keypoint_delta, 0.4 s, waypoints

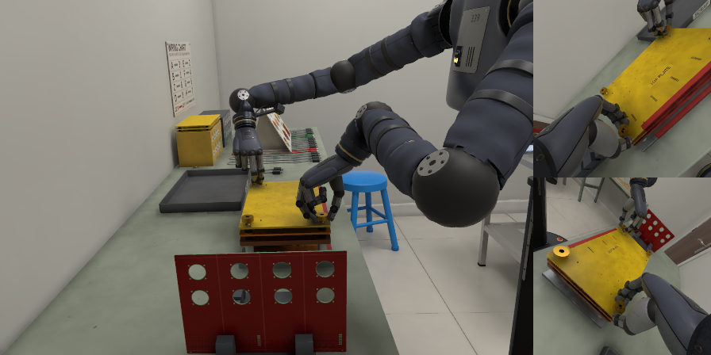R -46 337 1114, 0 100 2, 14 1 -99, 18, tips 15 30 124, 24 63 126, 6 62 125, -10 41 57, -22 41 52. L 96 336 830, 0 100 0, 98 0 -22, 17, tips 15 -29 124, 24 -61 125, 6 -61 125, -9 -41 58, -21 -41 52. Base. Camera 448, -1 29 96, 100 5 0

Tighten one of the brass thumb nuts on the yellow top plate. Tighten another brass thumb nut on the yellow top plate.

R500501502519500479482500518t502510497i498492498m500496498r499502498l500500499 L502500500474500489523500510t500487496i498507498m501506497r499499499l500499499
